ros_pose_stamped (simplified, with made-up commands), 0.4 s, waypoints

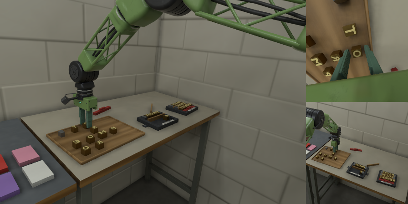R 1086 142 17, 0 0 -100, 100 6 0, 40. Base. Camera 370 531 395, 62 -72 -30, -74 -67 8
pose: {position: {x: 1.0861, y: 0.1422, z: 0.0174}, orientation: {x: 0.686, y: 0.728, z: -0.002, w: 0.001}}
gripper: {position: 0.0395}
base: {forward: 0.0000, left: 0.0000, turn_left: 0.000}

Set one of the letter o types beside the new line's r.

pose: {position: {x: 1.0861, y: 0.1422, z: 0.0174}, orientation: {x: 0.686, y: 0.727, z: -0.002, w: 0.001}}
gripper: {position: 0.0126}
base: {forward: 0.0000, left: 0.0004, turn_left: 0.000}
